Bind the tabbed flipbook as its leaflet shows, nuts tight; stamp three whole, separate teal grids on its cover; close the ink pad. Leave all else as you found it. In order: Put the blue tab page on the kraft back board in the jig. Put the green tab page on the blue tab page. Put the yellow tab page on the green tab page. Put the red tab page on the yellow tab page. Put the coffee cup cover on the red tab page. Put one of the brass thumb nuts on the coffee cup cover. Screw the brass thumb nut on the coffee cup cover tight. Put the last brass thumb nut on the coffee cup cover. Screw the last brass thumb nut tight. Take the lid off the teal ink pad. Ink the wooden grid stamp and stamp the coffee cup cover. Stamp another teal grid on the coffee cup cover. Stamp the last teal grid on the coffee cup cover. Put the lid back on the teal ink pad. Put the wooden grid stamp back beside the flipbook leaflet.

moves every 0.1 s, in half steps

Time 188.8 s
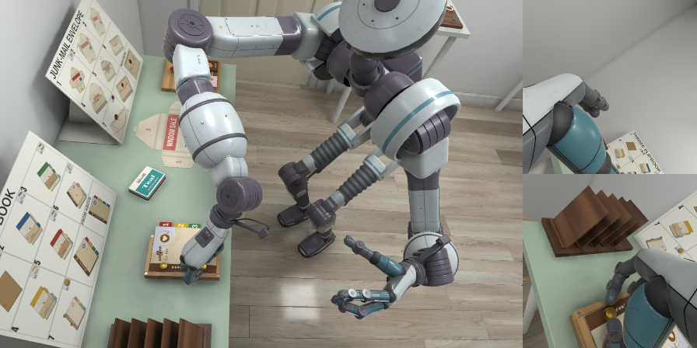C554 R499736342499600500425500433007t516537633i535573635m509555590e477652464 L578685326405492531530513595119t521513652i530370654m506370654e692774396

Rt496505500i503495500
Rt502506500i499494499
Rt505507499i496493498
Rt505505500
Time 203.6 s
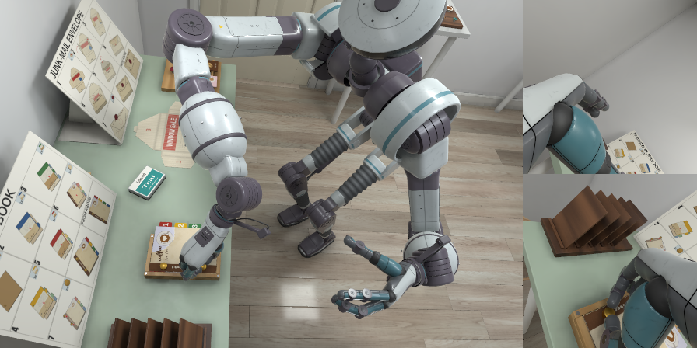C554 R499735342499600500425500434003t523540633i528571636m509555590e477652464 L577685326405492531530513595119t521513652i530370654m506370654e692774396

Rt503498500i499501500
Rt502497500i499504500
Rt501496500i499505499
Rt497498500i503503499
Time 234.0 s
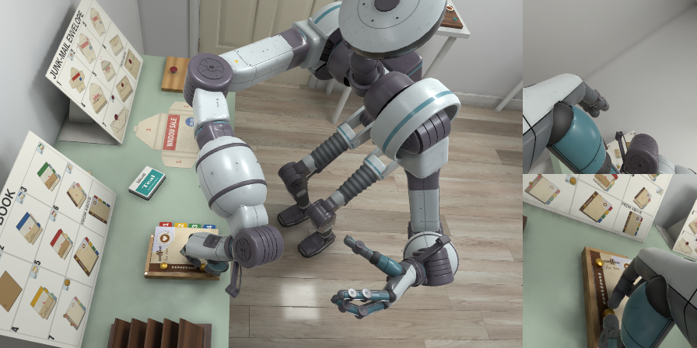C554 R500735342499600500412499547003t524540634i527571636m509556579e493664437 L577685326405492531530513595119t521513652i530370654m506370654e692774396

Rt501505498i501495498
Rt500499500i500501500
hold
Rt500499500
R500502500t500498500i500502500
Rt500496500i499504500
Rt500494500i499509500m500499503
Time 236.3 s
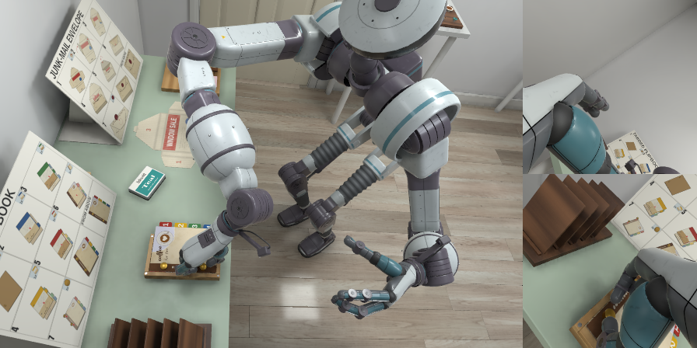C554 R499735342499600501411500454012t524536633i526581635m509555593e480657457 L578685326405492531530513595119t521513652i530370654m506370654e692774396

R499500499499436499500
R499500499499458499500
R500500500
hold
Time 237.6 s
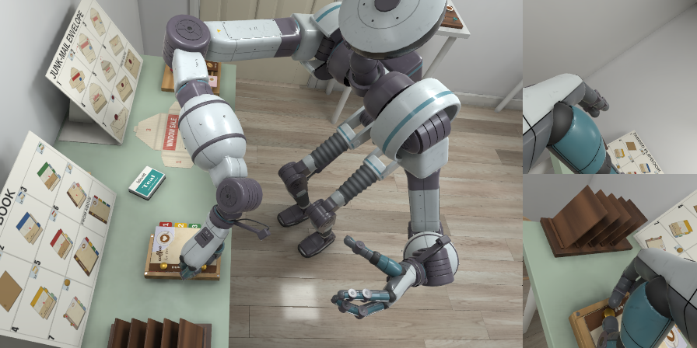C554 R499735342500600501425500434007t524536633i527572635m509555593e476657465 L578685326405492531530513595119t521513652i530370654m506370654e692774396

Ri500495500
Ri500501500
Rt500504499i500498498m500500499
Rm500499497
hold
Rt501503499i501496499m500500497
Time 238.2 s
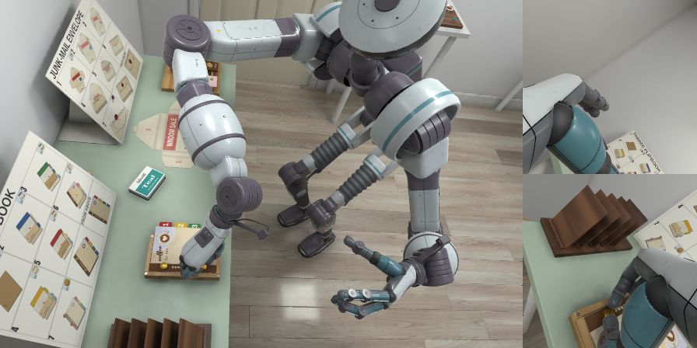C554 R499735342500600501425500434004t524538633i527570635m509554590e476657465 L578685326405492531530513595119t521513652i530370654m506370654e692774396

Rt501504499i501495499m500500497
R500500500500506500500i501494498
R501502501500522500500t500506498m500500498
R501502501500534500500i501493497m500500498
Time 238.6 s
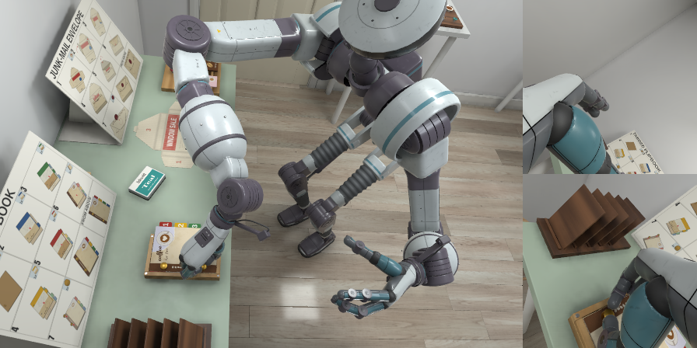C554 R499735342500600501421500439004t524538633i527570635m509554587e477657463 L577685326405492531530513595119t521513652i530370654m506370654e692774396

R501502501499538501500t500507498
R501502501499538501500t501507497i501492496m500500498
R501502501501538501500
R501502501501538501500t502508497i502491496
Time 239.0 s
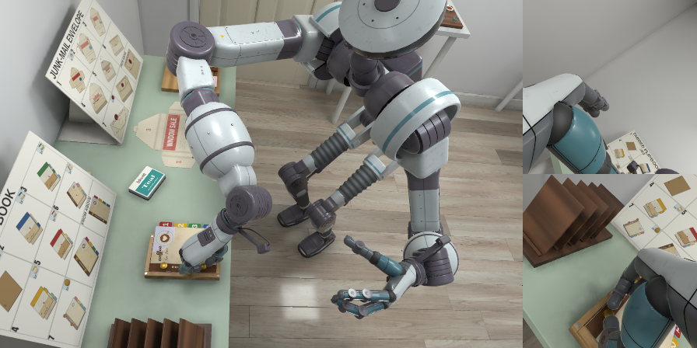C554 R499735342500600500408500462003t523538633i527570636m509554585e480657457 L577685326405492531530513595119t521513652i530370654m506370654e692774396

R501502501501540501500
R501502501500540500500t502510496i502490495m500500498
R503502500500538500500
R503502500501538501500
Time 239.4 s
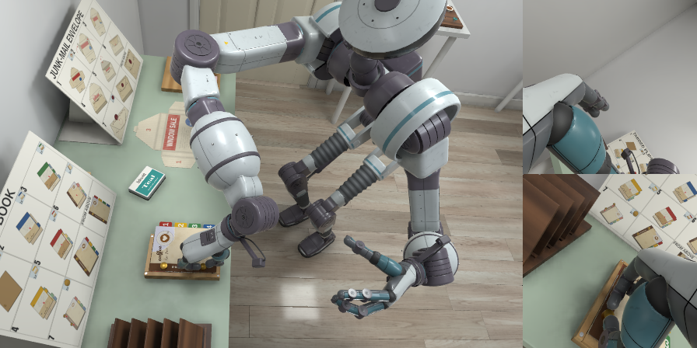C554 R499735342500600500401500488003t523538633i528569636m509554583e483658451 L577685326405492531530513595119t521513652i530370654m506370654e692774396

R503502500501538501500t503512495i502489494m500501499
R503502500501540501500
R503502500501538501500t503513494i502488493m500501498
R501502499500538500500
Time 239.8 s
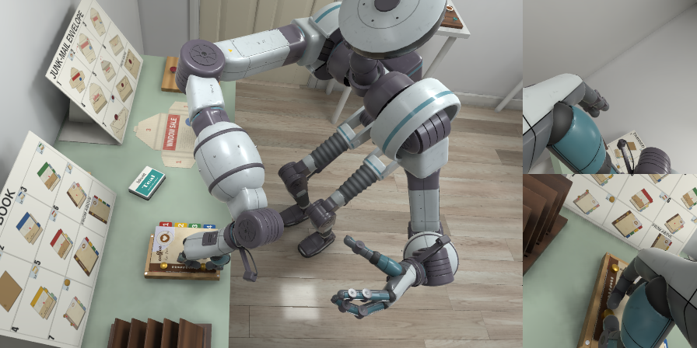C554 R499735343499600500401499515004t523538633i527569636m509555582e487660445 L577685326405492531530513595119t521513652i530370654m506370654e692774396

R503502500500538500500
R503502500500540500500t503514494i503486492m500500499
R503502500503540500500
R501502499503530500500t503515493i503485491m500500499
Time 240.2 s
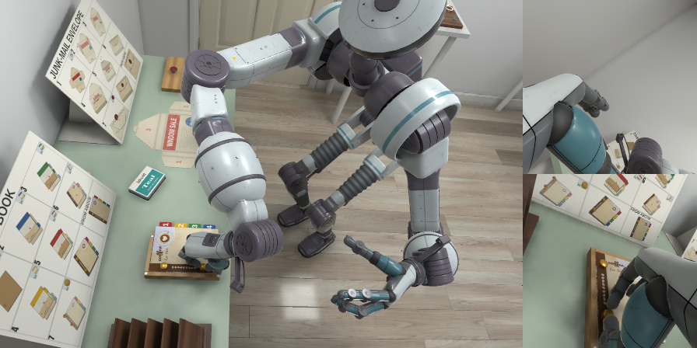C554 R500735343500600500409500540004t523538633i529569636m509556581e491664439 L577685326405492531530513595119t521513652i530370654m506370654e692774396

R501502499501516501500
R501502499
hold
hold
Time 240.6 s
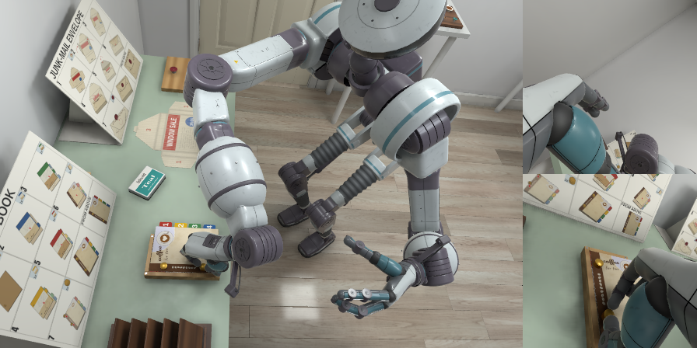C554 R500735343499600500412499547004t523538633i527569636m509556580e493664437 L577685326405492531530513595119t521513652i530370654m506370654e692774396

Rt503512495i502489494m500500499
Rt501504498i501496498
Rt500499500i500501500m500500501
Rm500500501
Rt500498500i500501500
Rt500498500i500501500
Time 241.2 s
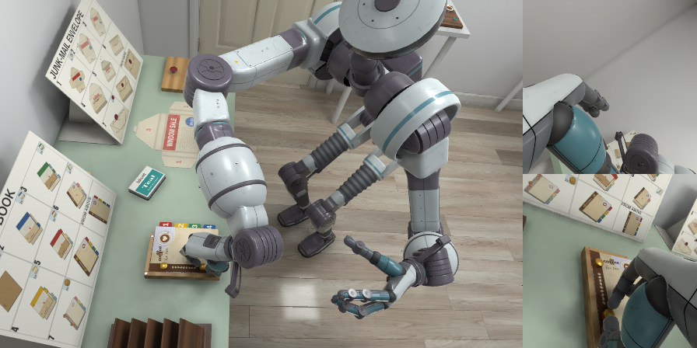C554 R500735343499600500412499547005t523538633i527571636m509556580e493664437 L578685326405492531530513595119t521513652i530370654m506370654e692774396

Rt500496500i499503500
Rt500494500i498510500m500499504
Rt501496500i499511500m500499507
Rt501499500i499507500m500499509
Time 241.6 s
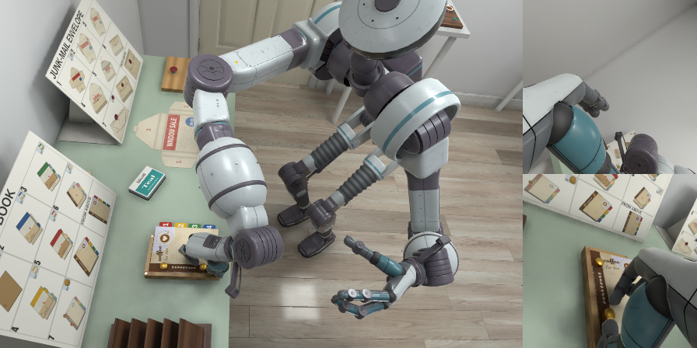C554 R500735343499600501412499547014t523532633i526579636m509555584e493664437 L578685326405492531530513595119t521513652i530370654m506370654e692774396

Rt501502500i500502500m499500507
Rt500503500m499500505
hold
Rm500500502
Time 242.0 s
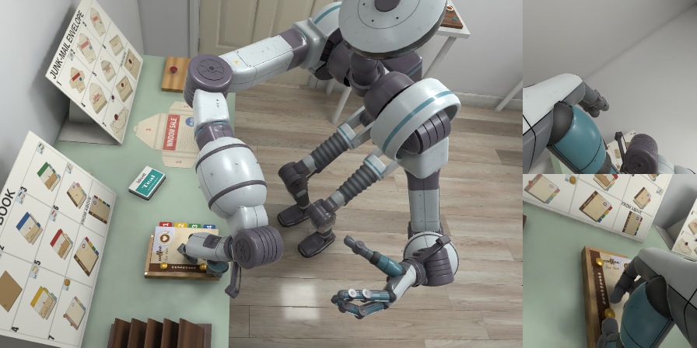C554 R500735343499600501412499547012t524535633i526581636m508554592e493664437 L578685326405492531530513595119t521513652i530370654m506370654e692774396

Rt500501500
hold
R499500499500486500500
R499500499499460499500
R496500498499440499500
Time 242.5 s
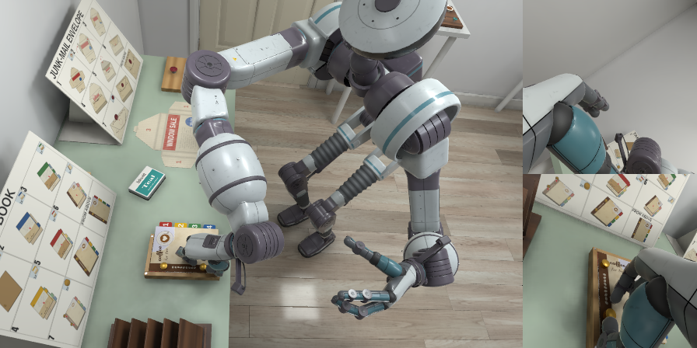C554 R500736342500600500405499531012t524536633i526581636m508554593e491663439 L578685326405492531530513595119t521513652i530370654m506370654e692774396

R497500500500432500500
R499498499500430500500
R499500499499430499500
R499500499499430499500
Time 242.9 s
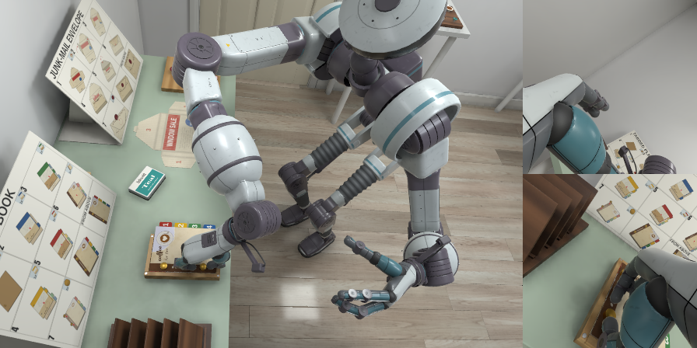C554 R499736342499600501401499483012t524536633i526581636m508554593e484658449 L578685326405492531530513595119t521513652i530370654m506370654e692774396

R499498499499430499500
R499498499499430499500
R497500497497430497500
R499500499497444497500
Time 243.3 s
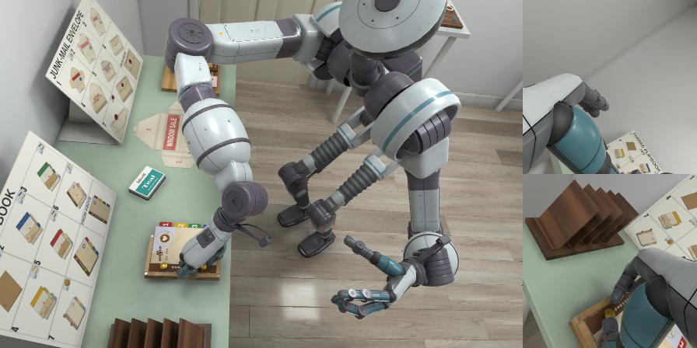C554 R499735342499600501420500439012t524536633i526581636m508554593e478657461 L578685326405492531530513595119t521513652i530370654m506370654e692774396

R499500499499470499500
hold
R501500499
hold
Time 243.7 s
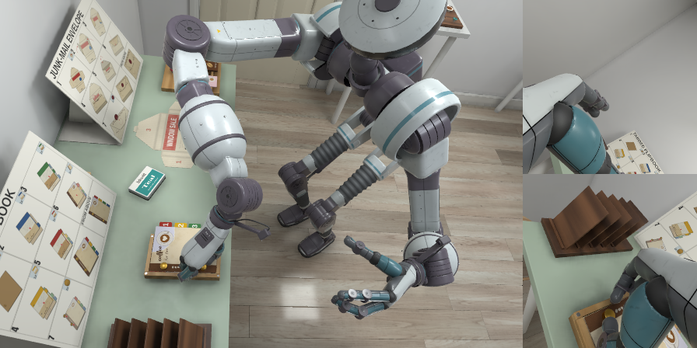C554 R499735341499600501425500433012t524536633i526581636m508554593e476657465 L578685326405492531530513595119t521513652i530370654m506370654e692774396

Rt500501500i500498500
Rt500504500i500494500
hold
Ri501494500
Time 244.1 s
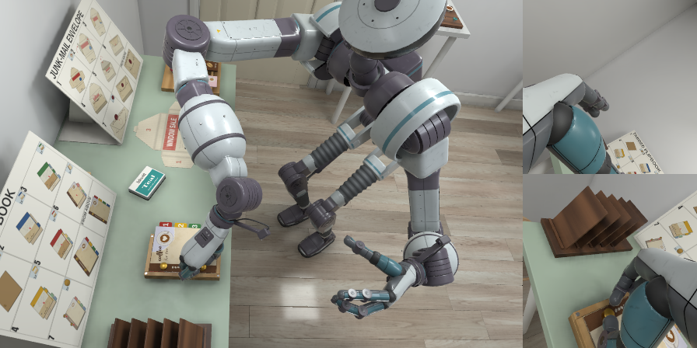C554 R499735342499600500425500434006t524538633i526576636m508554593e476657465 L578685326405492531530513595119t521513652i530370654m506370654e692774396

Rt500497500i501494500
Ri501494500
Ri500494500
Ri500494500
Rt500503499i500498498
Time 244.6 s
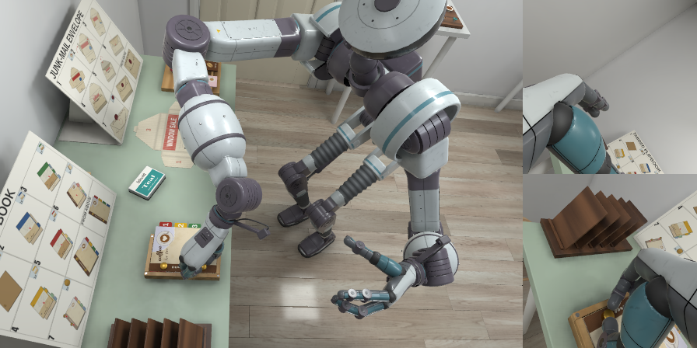C554 R499735341499600500425500434005t524536633i527569636m508554593e476657465 L577685326405492531530513595119t521513652i530370654m506370654e692774396

Rt501504498i501498497m500500498
Rt501505499i501496498m500500497
Rt501505499i501496498m500500496
R501500501500502500500i501495498m500500497
R501502501500516500500i501494497m500500497
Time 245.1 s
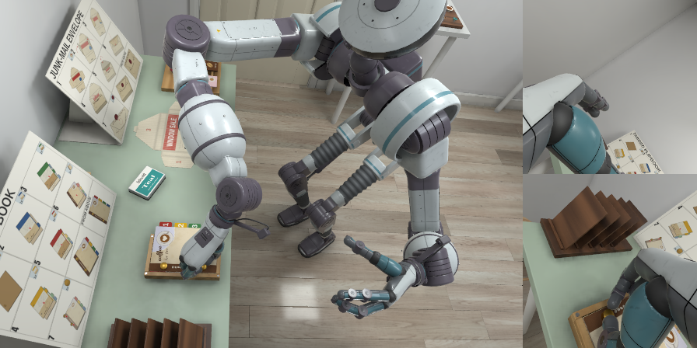C554 R499735342499600500425500434004t524538633i528569636m508554589e476657465 L578685326405492531530513595119t521513652i530370654m506370654e692774396

R501502501500530500500t501506498
R503502500500536500500i501493497m500500498
R501502501500538500500t502507497i501493496m500500498
R501502501500540500500
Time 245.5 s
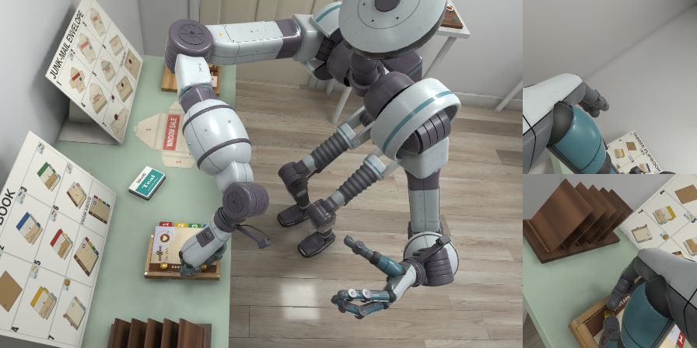C554 R499735342500600500412500452004t523538633i528569636m508554586e478657460 L578685326405492531530513595119t521513652i530370654m506370654e692774396

R501502501500540500500t502508497i501492496
R503502500501538501500
R503502500501538501500t504509496i502491495m500500498
R503502500501540501500
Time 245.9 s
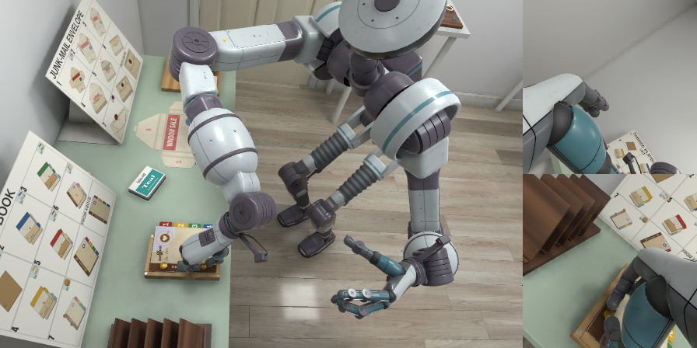C554 R499735342500600500403500477003t522538633i527569636m509554585e482658453 L577685326405492531530513595119t521513652i530370654m506370654e692774396

R503502500501540501500t504510496i502490495
R503502500501540501500
R503502500501540501500t504511495i501489494m500501499
R503502500500540500500
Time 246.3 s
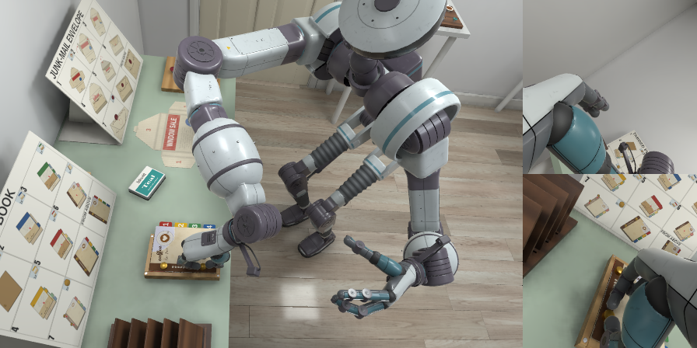C554 R499735342500600500400500504004t521538633i527569636m509555583e486660447 L577685326405492531530513595119t521513652i530370654m506370654e692774396

R504502499501536501500t505513495i502488493m500500498
R504502499501524501500
Rt506514494i503487492m500500498
hold
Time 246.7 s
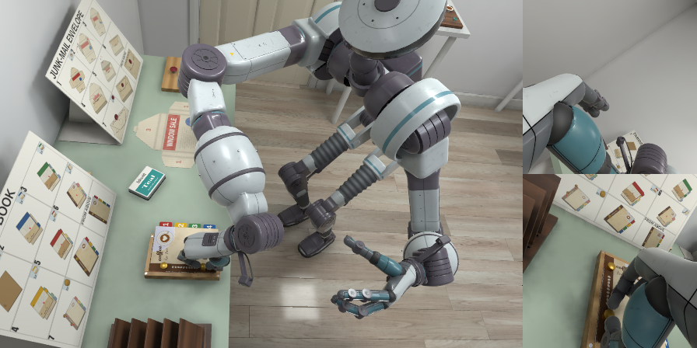C554 R499735343500600500402500521003t521539633i527570636m509555581e488662443 L577685326405492531530513595119t521513652i530370654m506370654e692774396

Ri502485492
Rt505515493i501485491m500500499
R500500497
hold
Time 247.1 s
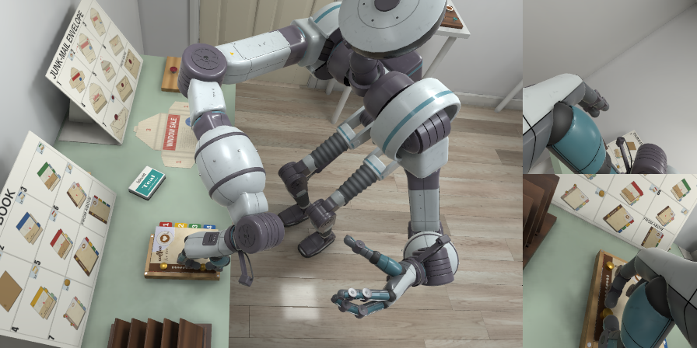C554 R500735343499600500402499522003t524539633i532569636m509555580e488662443 L578685326405492531530513595119t521513652i530370654m506370654e692774396

hold
hold
Rt502509496i497489494
Rt501502499i499498499
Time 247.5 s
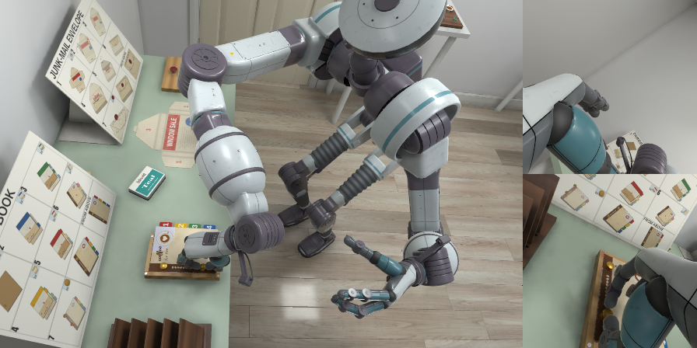C554 R500735343499600500402499522003t523539633i531569636m509555580e488661443 L578685326405492531530513595119t521513652i530370654m506370654e692774396

Rt501499500i501500500
R501502499i502501500
Rt501498500
Rt500498500i501502500
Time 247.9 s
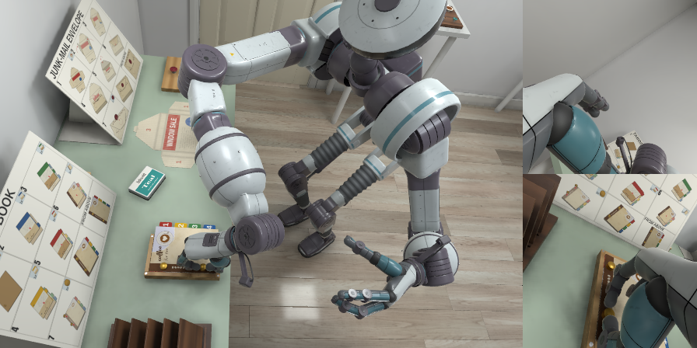C554 R500735342499600500402499521005t524537633i533570636m509555580e488662443 L578685326405492531530513595119t521513652i530370654m506370654e692774396

Rt500496500i499507500m500499503
Rt500494500i498513499m500499507
Rt500497500i495509499m500499509
Ri496504500m500500508
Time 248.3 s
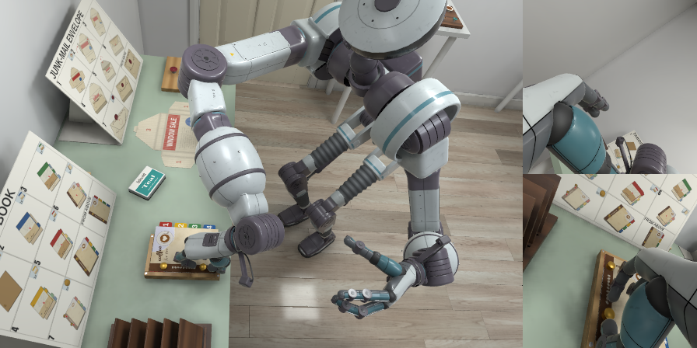C554 R500735343499600500402499521015t524533633i529581635m509554588e488662443 L578685326405492531530513595119t521513652i530370654m506370654e692774396

Rt500502500i496500500m500500506
Rt500503500
hold
Ri499500500
hold
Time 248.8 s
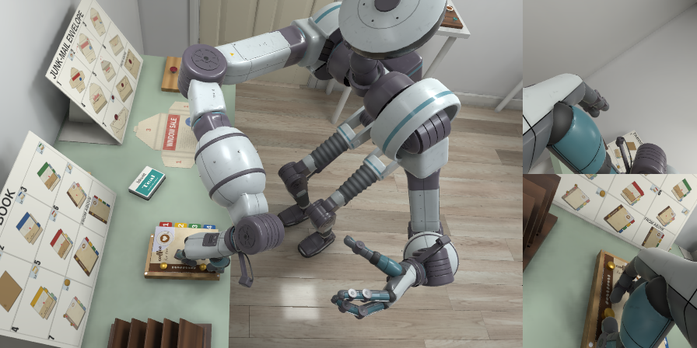C554 R500735343499600500402499521012t524536633i526581635m509554592e488662443 L578685326405492531530513595119t521513652i530370654m506370654e692774396

R500500500500498500500
R500500497500482500500
R499502496500462500500
R499502496500466500500m500501501
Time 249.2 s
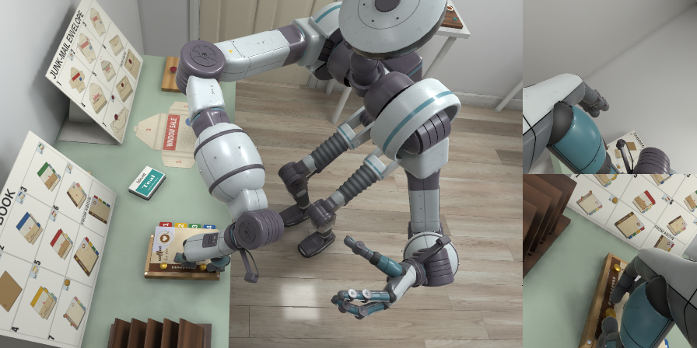C554 R500736342499600501400499505011t524536633i526581635m509554592e487660445 L578685326405492531530513595119t521513652i530370654m506370654e692774396

R499502499499482499500
R499502499499496499500
R500502500
hold
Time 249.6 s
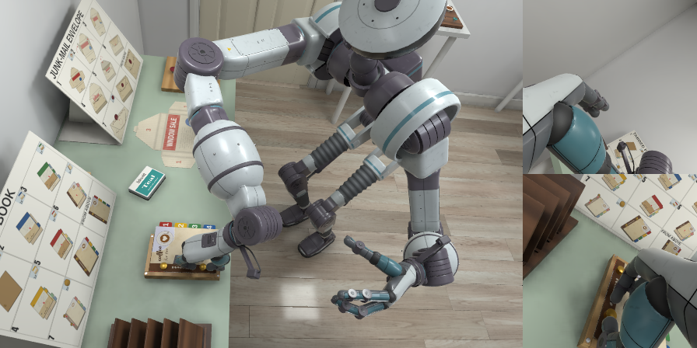C554 R500736342500600500400500502012t524536633i526581635m509555593e486660447 L578685326405492531530513595119t521513652i530370654m506370654e692774396

Rt500502500i500497500
Rt500504500i501495500
hold
Rt500503500i501495500
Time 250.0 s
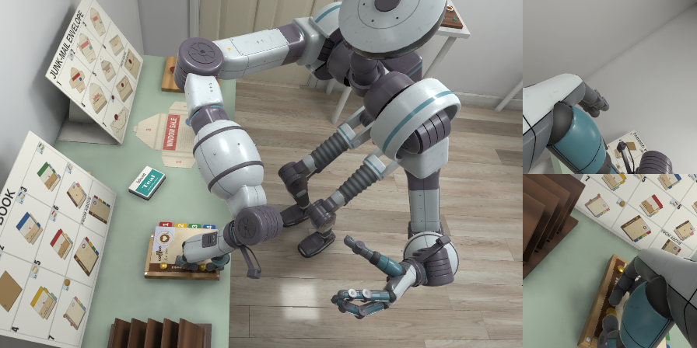C554 R500736342500600500400500502007t524539633i527577635m509555593e486660447 L578685326405492531530513595119t521513652i530370654m506370654e692774396

Rt500497500i500495500
Ri500495500
Ri500495500
Rt500501500i500499500
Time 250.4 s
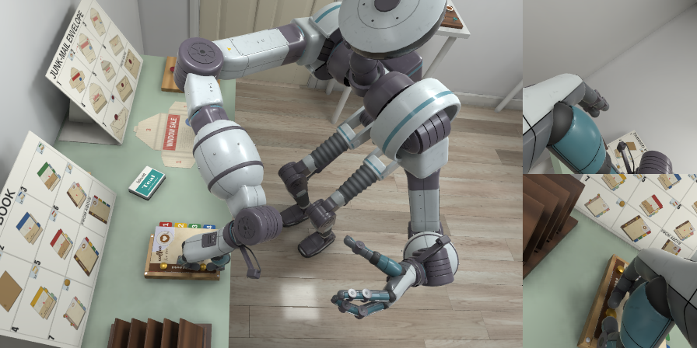C554 R499736342500600500400500502007t524536634i527571636m509555593e486660447 L577685326405492531530513595119t521513652i530370654m506370654e692774396

Rt501506498i501496498m500500498
Rt501512496i502492495m500499496
Rt501513495i502490494
Ri502489493m500500496
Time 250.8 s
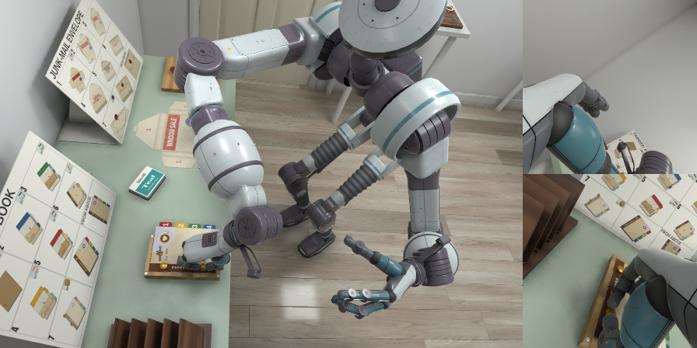C554 R500736342500600500400500502003t525539633i527571635m509554589e486660447 L578685326405492531530513595119t521513652i530370654m506370654e692774396

Rt501514495i502486493m500500496
Ri503486492m500500496
R500500500500506500500t501515494i503485492m500500496
R500502500500520500500i503484491m500500496
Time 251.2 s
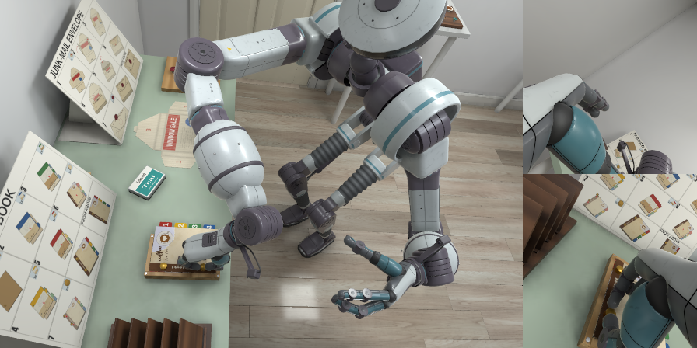C554 R500736342500600500400500505003t524540633i527571636m509554584e486660447 L578685326405492531530513595119t521513652i530370654m506370654e692774396

R500502500500532500500
R500502500500538500500t502515493m500500496
R503502500501538501500
R503502500503540500500
